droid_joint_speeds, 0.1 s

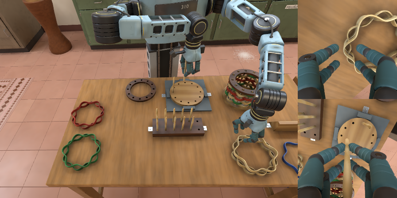R joints 107 19 -96 116 -77 82 93, 334 5 215, 1 1 -100, -100 -4 -1, 3, tips 19 -10 131, 19 9 131, -19 6 130, -19 -6 130. L joints 87 16 -107 47 -79 75 48, 612 165 77, 0 0 -100, 95 32 -1, 31, tips 19 24 131, 19 -23 131, -19 -23 131, -19 23 131. Torso joints 726. Base. Camera 894 -263 742, -64 9 -76, 20 98 -5

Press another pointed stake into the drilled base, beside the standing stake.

[-0.06, -0.10, 0.00, 0.64, -0.14, -0.16, 0.18, 1.00, 0.000, 0.000, 0.000, 0.000, 0.000, 0.000, 0.000, 0.000, 0.000, 0.000, 0.000, 0.000, 0.00, -0.01, 0.00, -0.02, 0.00, 0.00, -0.01, 0.72, 0.000, 0.000, 0.000, 0.000, 0.000, 0.000, 0.000, 0.000, 0.000, 0.000, 0.000, 0.000, 0.000, 0.000, 0.000, 0.00]
